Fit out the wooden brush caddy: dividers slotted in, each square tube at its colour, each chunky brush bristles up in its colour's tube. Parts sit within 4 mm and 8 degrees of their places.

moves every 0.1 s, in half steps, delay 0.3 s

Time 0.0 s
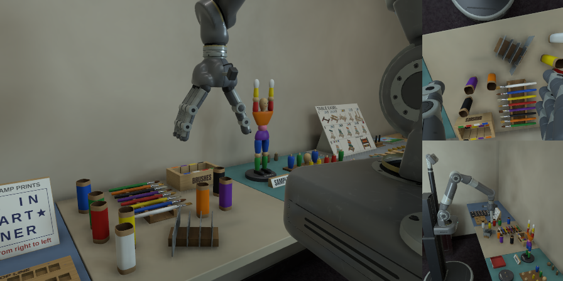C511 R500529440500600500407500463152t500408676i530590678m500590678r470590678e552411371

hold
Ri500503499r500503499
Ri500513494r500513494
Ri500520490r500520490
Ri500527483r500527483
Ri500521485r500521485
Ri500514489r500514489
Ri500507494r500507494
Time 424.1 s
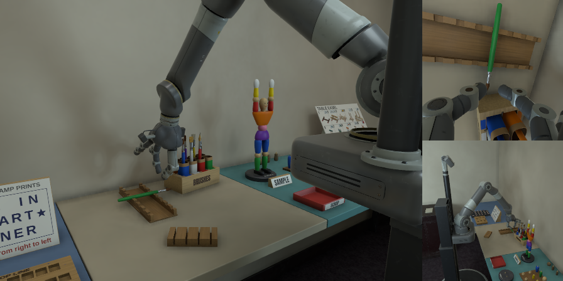C511 R457575492482596522440471575018t500478676i530625657m500519678r470623658e521437432

R500500500
R500504500
R497518502
R495534508
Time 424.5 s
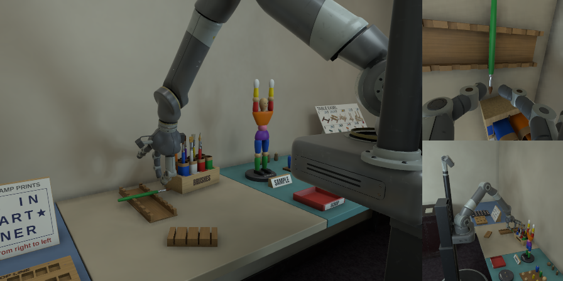C511 R457578492483595525446470579018t500478676i530625657m500519678r470623658e518439430

R495544510
R495546510500498500500
R494538509
R495528508
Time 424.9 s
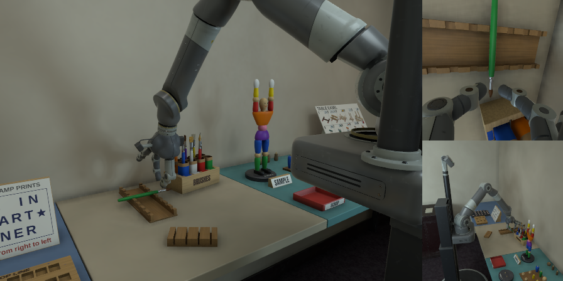C511 R456581492483596524446470579018t500478676i530625657m500519678r470623658e516442431

R498514504
hold
hold
Rt500504500m500497500r500502498
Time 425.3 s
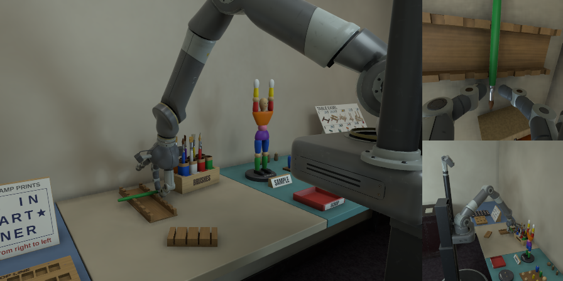C511 R455590494483596524445471578018t500478676i530625657m500519678r470623658e513448435

Rm500496500
R500498500t500504500m500496500
Rt500504500m500496500r500502498
Rt500504500m500496500
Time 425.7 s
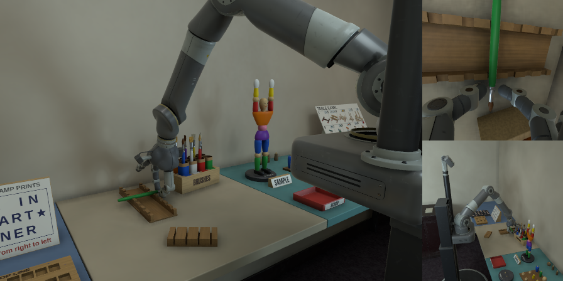C511 R455591495483596524445470578017t500479676i530625657m500519678r470623658e513448435

Rt500499500m500496500
Rt500501499i500499501m500498499r500502498
Ri500496503r500501499
Rt500503499i500496504r500499500
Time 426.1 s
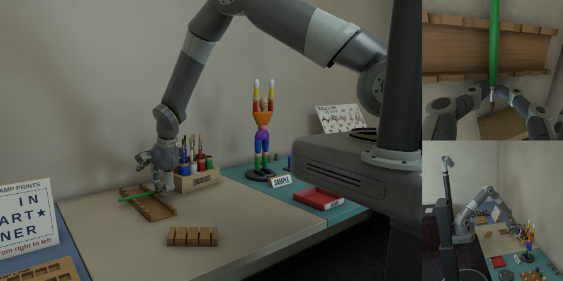C511 R455590495483596524445470578008t500483676i530625657m500515678r470622659e513448435

Ri500495504
R500496500497500499500m500498500r500501499
R499480498493500500500t500502500
R497460499489498502500e522478512
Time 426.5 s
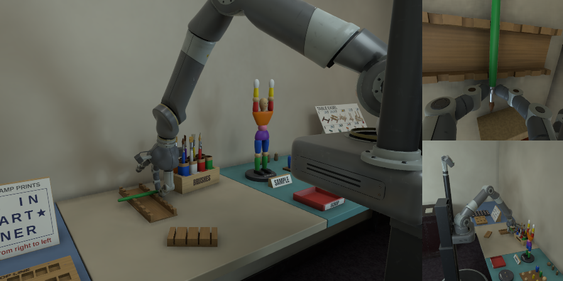C511 R455590495483596524445470578008t500483675i530622659m500514678r470621660e513448435

R492440498484498501500e532472517
R484430494479498501500
R476428489478498502500i500499501m500497499
R471430485477496501500
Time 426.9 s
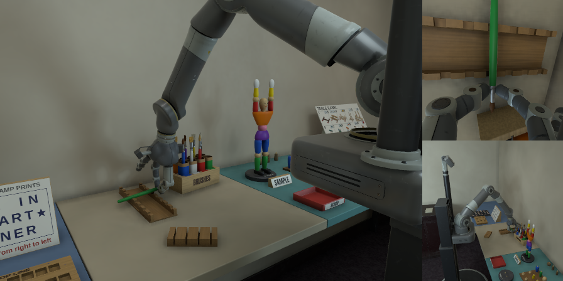C511 R454586494483596520445474579008t500483676i530618662m500514678r470617663e515446437

R470440483479498501500
R474454486484500501500
R485474491490498499500
R495492496
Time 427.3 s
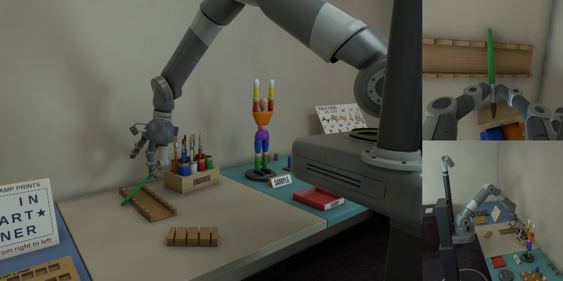C511 R450572492481598506444484581007t500484676i530618663m500514678r470618663e523440441

hold
hold
Rt500502499m500496498r500502498
R499498498t500503499i500497502m500495498r500501499
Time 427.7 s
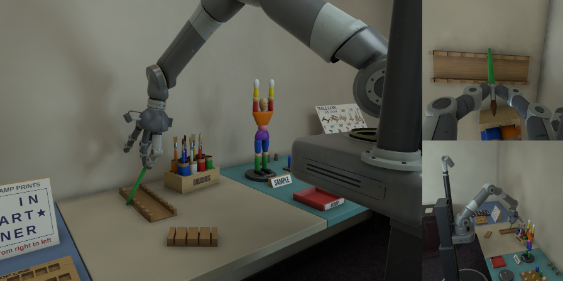C511 R446564489482598496443492582007t500484676i530617663m500514678r470618663e524440443

R489494490506500491500i500496503r500500499
R478486483513500482500i500495503r500501499
R464482473520500475500i500495503
R459480469524500470500r500503498
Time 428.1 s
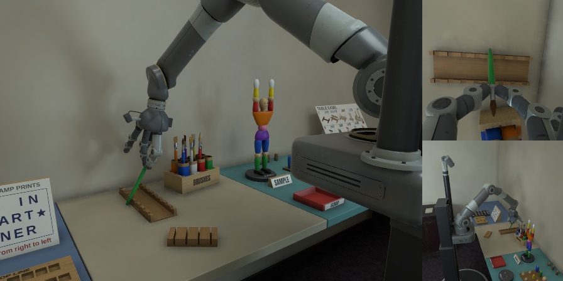C511 R446564489483598497443493582006t500484676i530616664m500513678r470616665e524440443

R455480467524500468500
R456480469524500468500
R465460475520496473500
R481434486516490480500
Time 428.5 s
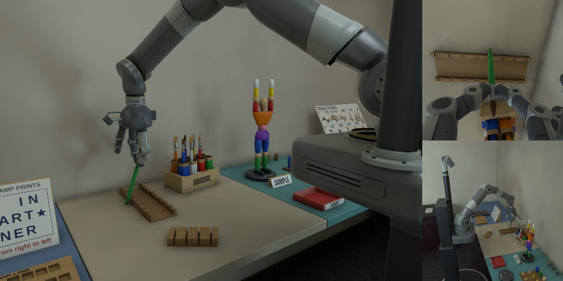C511 R439560483502599511442492581006t500484676i530611667m500513678r470614666e513445430

R516412514511474488500
R545404537506458494500
R565402553502448499500
R570408557502440499500
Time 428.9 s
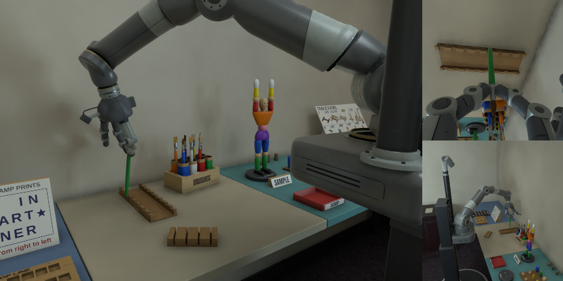C511 R433549480517595525435492576006t500484676i530610667m500513678r470616665e504453420

R569416556503436498500
R569422556503438498500
R570428557503438498500
R570434557503438498500
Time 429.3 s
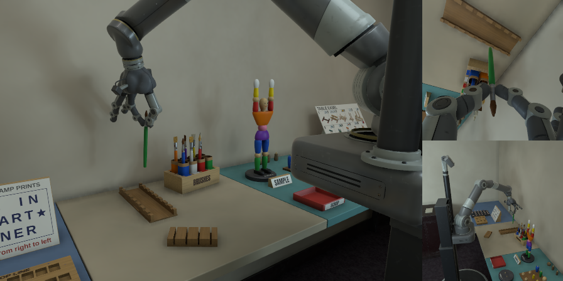C511 R447528492506594533410491542006t500484676i530610667m500513678r470616665e520433420

R568442554502440499500
R565448553502442499500
R563456554502444499500
R561462554503448501500
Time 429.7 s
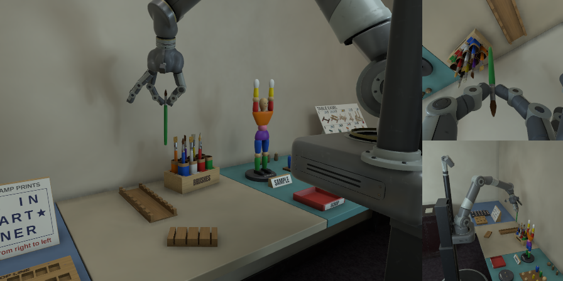C511 R462513504490593535401492494006t500484676i530610667m500513678r470616665e541418423

R561470554503450501500
R563482554501452502500
R567494557501452502500
R564518556501450502500
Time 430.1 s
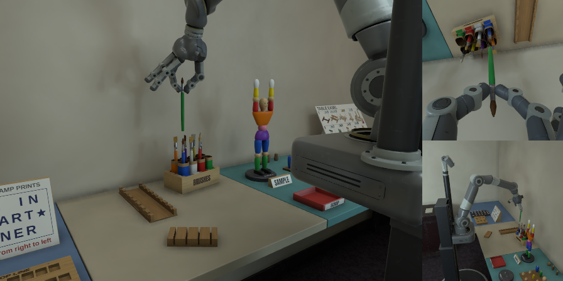C511 R475503516476592530412492454006t500484676i530610667m500513678r470616665e557412427

R561546554501450502500
R551576546501450502500
R535600532501450502500e509532573
R518596517501458502500e505532563
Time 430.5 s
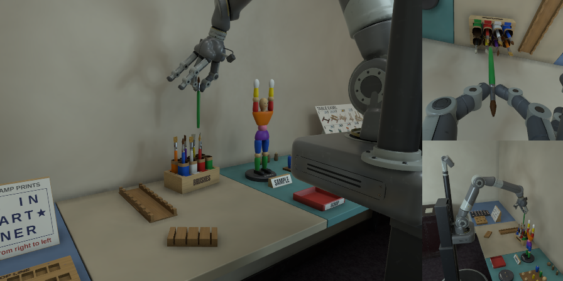C511 R490504528465592519435492424006t500484676i530610667m500513678r470616665e566413434

R507572507502470503500e503528546
R503540501501484502500e503516524
R502514499
hold
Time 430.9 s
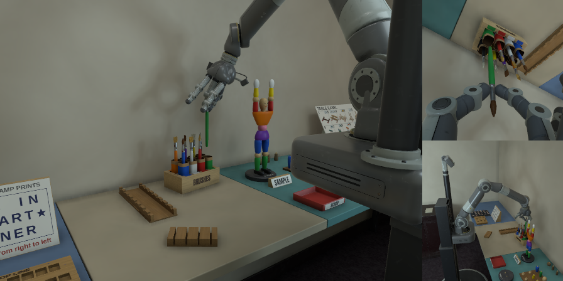C511 R496524534460591507465491407006t500484676i530610667m500513678r470616665e568419450

hold
R500518500502494496500
R500536500504488495500m500497499r500501499
R498550501t500502499i500502499
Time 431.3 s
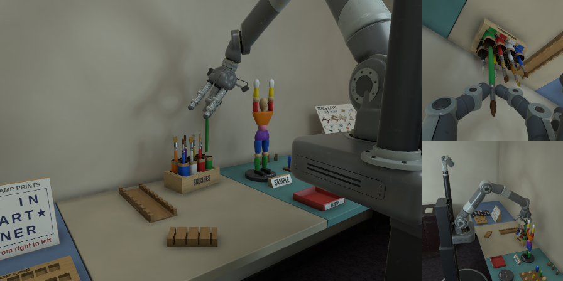C511 R496528534459591505469492405006t500484676i530610667m500513678r470616665e569422453

R501558502i500503498r500502498e507520529
R502566499i500504498r500504497e514526536
R502568499t500501500i500504498m500498499r500505496e515528538
R500566500i500503498r500506495e514528536
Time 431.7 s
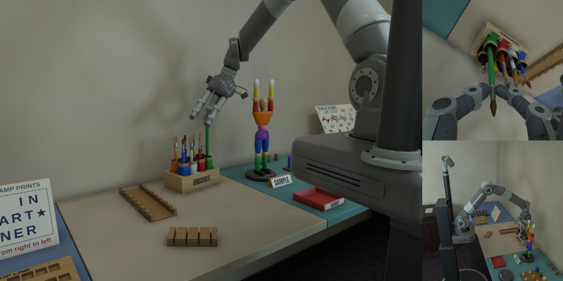C511 R496535534461592505474494404006t500484676i530611667m500514678r470615665e568424456

R500560500i500502498e514530536
R500544500i500504497e510522527
R500526500
R499516498
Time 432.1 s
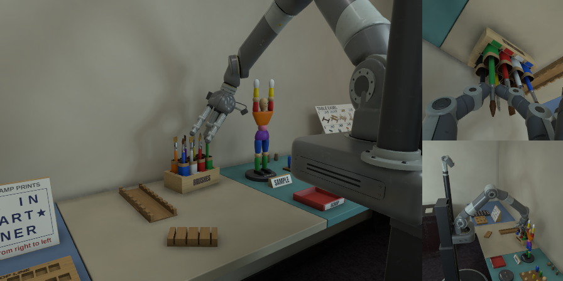C511 R496551534461592505474494404007t500483676i530616665m500514678r470617664e570430464

R501514497r500504497
hold
hold
hold
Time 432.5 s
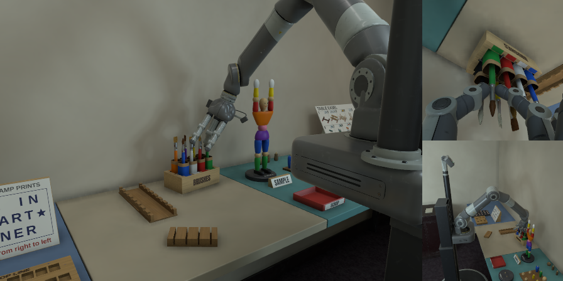C511 R496557534461592505474494404007t500483676i530619662m500514678r470617663e572434469

hold
R500496500
R500492500502500499500
R499494498504500500500
R499496498506500498500
